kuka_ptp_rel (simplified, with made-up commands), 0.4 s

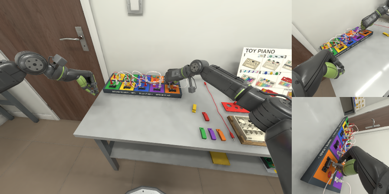R joints 83 26 -79 62 96 -47 -68, 687 -84 63, 56 -3 -83, 6 100 1, 0, tips 14 38 124, 16 57 126, 7 45 63, -11 43 56, -22 42 51. L joints 100 76 -89 107 103 -58 24, 472 279 143, -9 -38 -92, -97 24 -1, 0, tips 14 -38 125, 18 -49 125, 6 -44 72, -10 -40 64, -22 -39 58. Torso joints 239. Base. Head 6 42. Camera 105 10 465, 74 7 -67, 10 -100 0

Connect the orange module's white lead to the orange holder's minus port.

R: PTP_REL {A1 2.06, A2 1.00, A3 -5.71, A4 6.20, A5 -13.14, A6 4.98, A7 23.21}
R: GRIP(0.4)
L: PTP_REL {A1 -0.02, A2 -0.03, A3 -0.01, A4 -0.06, A5 0.01, A6 0.01, A7 -0.03}
